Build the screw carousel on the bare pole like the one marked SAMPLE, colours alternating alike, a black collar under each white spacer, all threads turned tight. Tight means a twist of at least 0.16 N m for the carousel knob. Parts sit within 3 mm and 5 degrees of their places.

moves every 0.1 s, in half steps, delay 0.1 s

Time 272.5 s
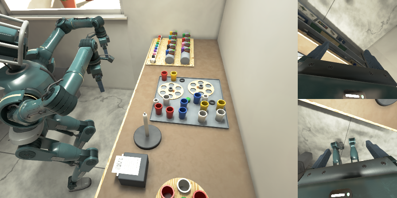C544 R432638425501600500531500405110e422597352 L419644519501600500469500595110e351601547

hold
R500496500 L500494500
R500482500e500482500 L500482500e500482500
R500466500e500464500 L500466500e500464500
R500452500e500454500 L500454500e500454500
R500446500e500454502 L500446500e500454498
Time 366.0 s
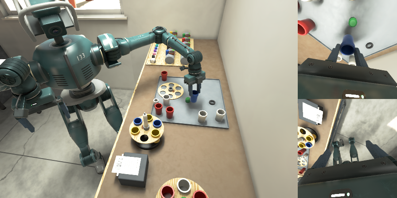C544 R407616343501600499411500454110e334574340 L555666425508598482591500542045e513609500

L417462399500524500500
L420462398500524500500
L420460398500524502500e530492426
Re498496500 L420460398500524502500e528486417
L415460399500526500500e523484411
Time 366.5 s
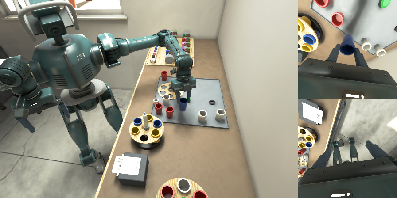C544 R407616343501600499411500454110e334574340 L534655398504598481598500521045e521607482

L413462403500526500500e518482406
L410462408500524500500e512482405
L407462414500524500500
L400470421500524502500
L394484428498524502500
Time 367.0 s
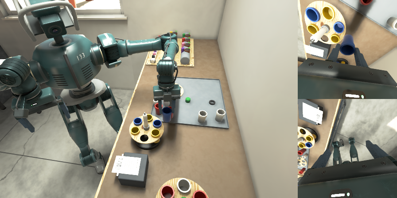C544 R407616343501600499411500454110e334574340 L509646373500598481600500498045e524603457

L394514442498522500500
L402540455500520500500e489504433
L428556472500514502500e490510452
L452556486500510502500
L479540494
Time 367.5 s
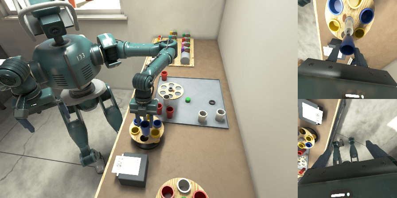C544 R407616343501600499411500454110e334574340 L487655363496598481598500482045e521605441

L494522499
L500510500
hold
hold
L500500500
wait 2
L500508500
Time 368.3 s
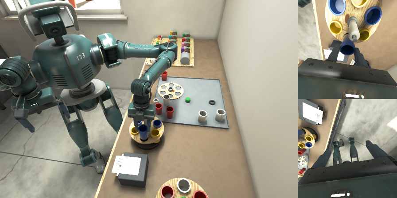C544 R407616343501600499411500454110e334574340 L486658362496598481598500482045e521606441

L500516498
L500522498
L500524500
L500536500
L500546500
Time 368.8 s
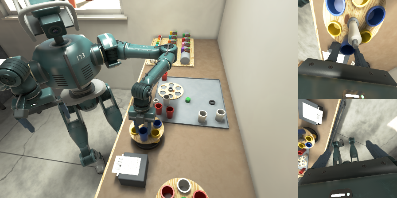C544 R407616343501600499411500454110e334574340 L486665362496598481598500482045e521609440

L500548500
L500542500
L500528500
L500514502
L500506500
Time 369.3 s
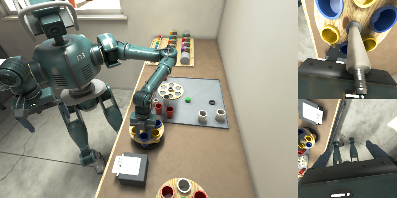C544 R407616343501600499411500454110e334574340 L486674362496598481598500482045e521613440

hold
hold
hold
L500500500500500500510
L500500500500500500508
hold
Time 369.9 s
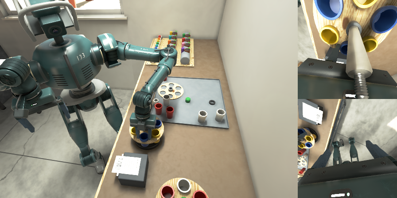C544 R407616343501600499411500454110e334574340 L486674362496598481598500482050e521613440

hold
L502484498
L509458497500502500500e502476502
L525432498502508498500
L544414501506514499500
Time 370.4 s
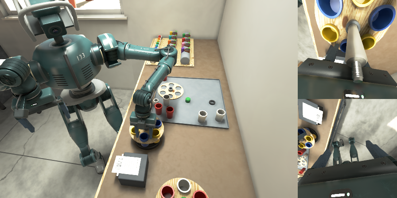C544 R407616343501600499411500454110e334574340 L487668362496598481598500481053e521609441

L565416511509522497500
L581430525511532496500
L592462542513540494500
L602494555515546492500
L609518567516548490500e507500544
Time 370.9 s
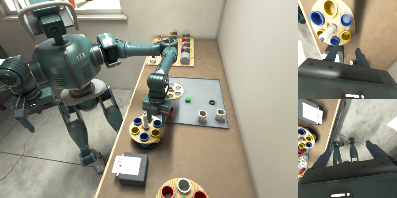C544 R407616343501600499411500454110e334574340 L507652369496600491589500455053e523604448

L606530572516550490500e506500548
L607532576514552488500
L605534578512552486500
L600534579511550484500
L600532579511550484500
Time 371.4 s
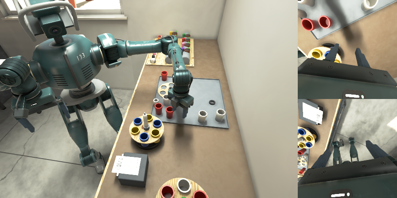C544 R407616343501600499411500454110e334574340 L535660389506600504560500420053e524606463

L600532579509550483500
L600534579507550483500
L598532579505550483500
L598530579503550480500
L598530579501550480500
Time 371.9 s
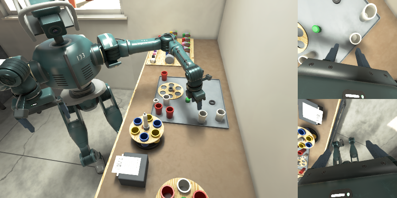C544 R407616343501600499411500454110e334574340 L562668410523597504519500402053e522609479

L596532579501550482500
L595536578499550482500
L589538575497548481500
L574540565496540485500
L554538543498530489500
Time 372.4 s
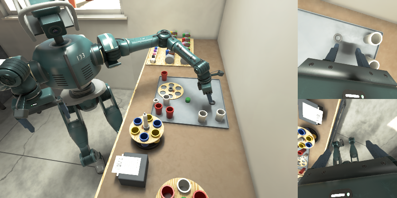C544 R407616343501600499411500454110e334574340 L587678431538592490475500403053e518610492

L531532523497518493500
L513522510
L502512502
L498506498
L498504498
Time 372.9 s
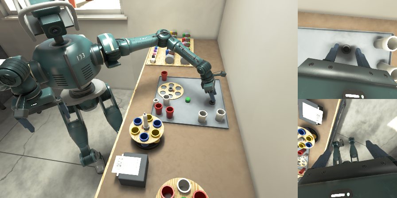C544 R407616343501600499411500454110e334574340 L592684435540590484465500406053e517611492

hold
hold
hold
L500528500
L500552502
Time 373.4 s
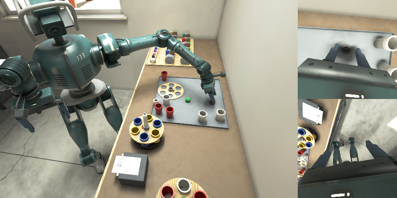C544 R407616343501600499411500454110e334574340 L592686435540590484465500406053e518611491

L499552504
L500532502
L500514500
hold
hold
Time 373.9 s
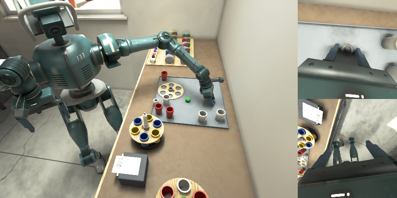C544 R407616343501600499411500454110e334574340 L592694436540590485465500406053e519612489

L500500500500500500473
hold
hold
hold
hold
hold
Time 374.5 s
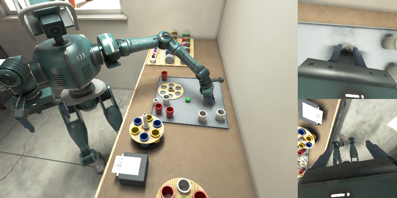C544 R407616343501600499411500454110e334574340 L592694436540590485465500406037e519612489

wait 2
L487478492500506500500
L470456483500512500500
L442442470500520500500
L416438456500528500500
L401440447500534500500
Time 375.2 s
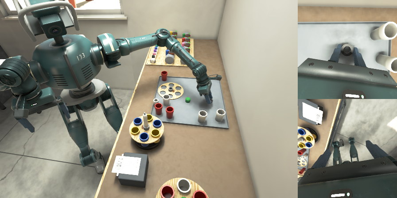C544 R407616343501600499411500454110e334574340 L581683429538590479452500412037e515609497

L394442444500538500500
L392442442500538502500
L390442441500538502500
L390442441500538502500
L392444444500538500500
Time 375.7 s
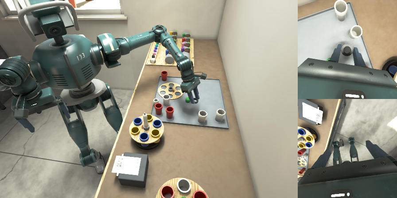C544 R407616343501600499411500454110e334574340 L553668414529590468426500433037e512607503

L390444443500540502500
L392444444500538502500
L392444444500538502500
L390442443500538500500
L391444446500538500500
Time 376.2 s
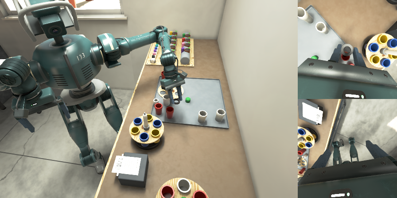C544 R407616343501600499411500454110e334574340 L524652399517590459407500463037e515608497

L393444446502538502500
Re500500500 L395448446502536502500e528494426
L401454449500534500500
L423474461498526500500
L447496475500518502500
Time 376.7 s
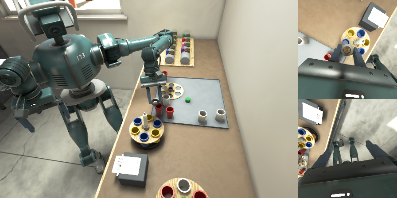C544 R407616343501600499411500454110e334574340 L498640386504590457400501493037e522606479

L476508488
L490510496
L498508500
L502504500
L502502500500502500500
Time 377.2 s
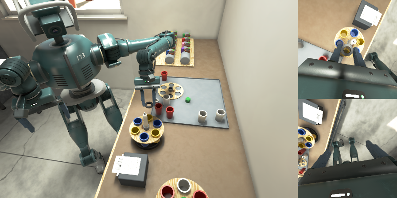C544 R407616343501600499411500454110e334574340 L494642385501590457400500497037e522607477

hold
L500500500500500500500
hold
hold
L489502482
L476502464
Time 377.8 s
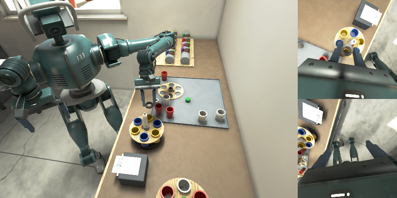C544 R407616343501600499411500454110e334574340 L494642384501590457400500497037e523607475

L472508459
L477514466
L489522480
L495528493
L500526500
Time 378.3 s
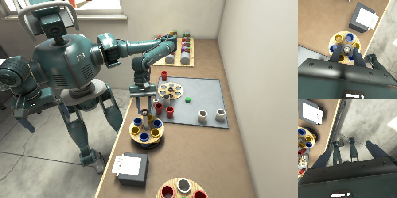C544 R407616343501600499411500454110e334574340 L489646376501590457400500497037e524608465

L500520502
hold
hold
hold
L500536500
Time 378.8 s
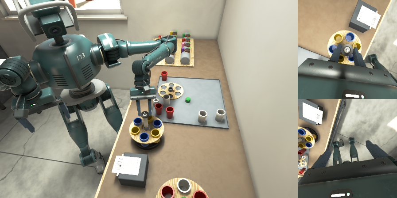C544 R407616343501600499411500454110e334574340 L489649376501590457400500497037e524609466

L500570500
L500586500
L500576500
L500556500
L500534502
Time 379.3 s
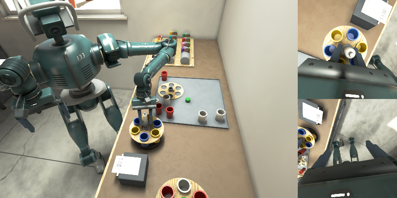C544 R407616343501600499411500454110e334574340 L489667376501590457400500497037e524614466

L500514500
hold
L500500500
hold
L500500500500500500512
hold
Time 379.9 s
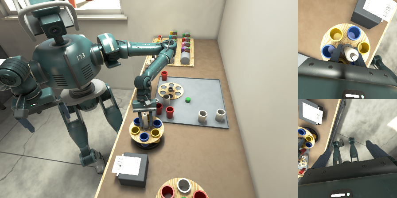C544 R407616343501600499411500454110e334574340 L489669376501590457400500497040e523615466

hold
hold
L500494500
L500470502
L502438502
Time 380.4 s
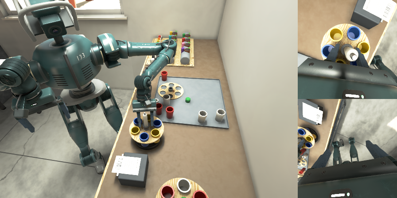C544 R407616343501600499411500454110e334574340 L489667376501590457400500497049e523614467

L503408507502496500500e502466502
L506394515504492501500
L516408539508484499500
L530442564514476500500
L545490586520466503500
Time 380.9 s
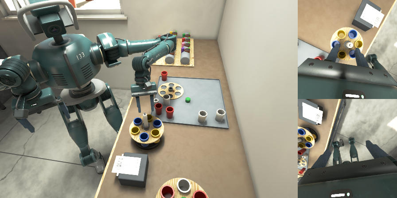C544 R407616343501600499411500454110e334573340 L492644384506592462401500486049e523607471

L554532600523460506500
L556556604525458508500
L552562604525458508500
L541566608523458510500e468508586
L526566612520458511500e464504585
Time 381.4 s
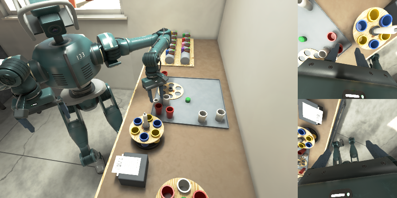C544 R407616343501600499411500454110e334574340 L506657412508599485413500450049e517608493

L504564610520460513500e458498580
L487562603518464513500e458494570
L477556579513474510500
L479544551507484505500
L488530526504492503500
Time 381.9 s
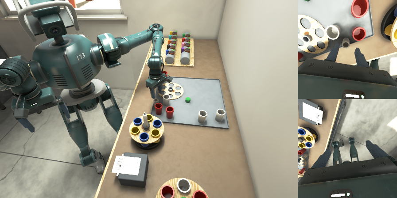C544 R407616343501600499411500454110e334574340 L503673435500600499430500428049e507607510

L497518508
L500510500
hold
hold
hold
L501522496
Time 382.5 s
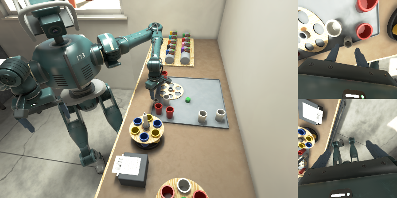C544 R407616343501600499411500454110e334574340 L503676436500600500431500427049e506606510

L501544496
L500550498
L500544498
L500532500
L500520500
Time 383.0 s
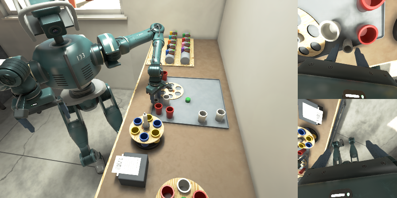C544 R407616343501600499411500454110e334574340 L503686436500600500431500427049e509607506

L500508500
hold
hold
L500500500500500500471
hold
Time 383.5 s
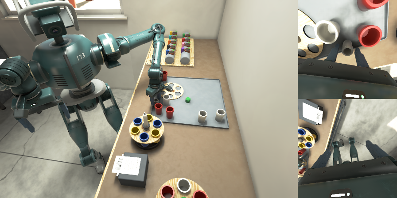C544 R407616343501600499411500454110e334574340 L503687436500600500431500427045e510607506

hold
hold
hold
hold
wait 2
L499472496500498500500
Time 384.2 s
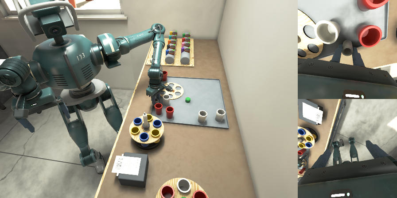C544 R407616343501600499411500454110e334574340 L503688436500600500431500427031e510607506

L497442491500496500500
L496416485500494500500
L492404474502490500500
L485404455502482500500
L478414436500474500500
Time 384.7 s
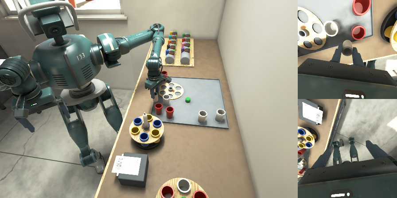C544 R407616343501600499411500454110e334574340 L501666430500600500438500422031e511607504

L473424419500466500500
L468432410500462500500
Re500500500 L467434405500460500500e543490371
L467434403500460500500
L467434405500460500500
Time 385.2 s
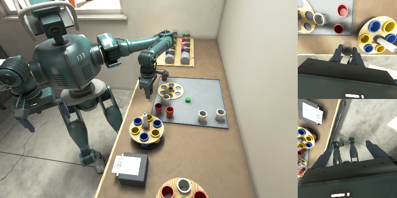C544 R407616343501600499411500454110e334574340 L493647406500600500467500406031e523606474

L467436405500460500500
L468440410500462500500
L471450416500464500500
L478472438498472500500
L486492459498482500500
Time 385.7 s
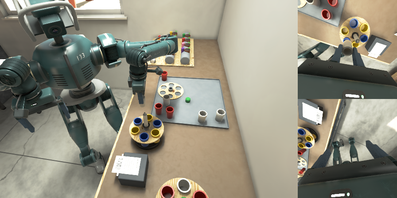C544 R407616343501600499411500454110e334574340 L485634384500600501499501400031e522600446

L493504481
L499510494500498500500
L500510500
hold
L500502500
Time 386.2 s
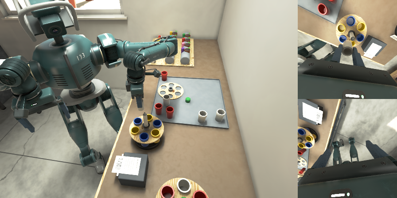C544 R407616343501600499411500454110e334574340 L484635382500600500503500400031e521600444

hold
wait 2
L512502488e500496500
L524504478e499496496
L522512477
L514520486
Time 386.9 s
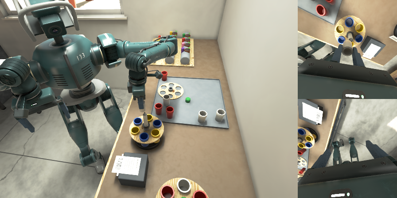C544 R407616343501600499411500454110e334574340 L487636379500600500503500400031e521600443

L507524493
L502524498
L498522500
L498516500
hold
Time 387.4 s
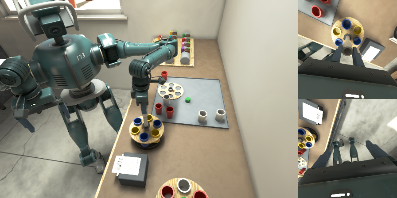C544 R407616343501600499411500454110e334574340 L489642377500600500503500400031e521603443

hold
hold
L500532500
L500564500
L500576502
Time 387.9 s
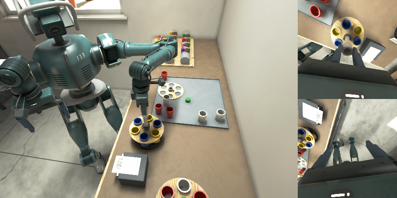C544 R407616343501600499411500454110e334574340 L488647377500600500503500400031e522606444

L500568502
L500550500
L500530500
L500514500
hold
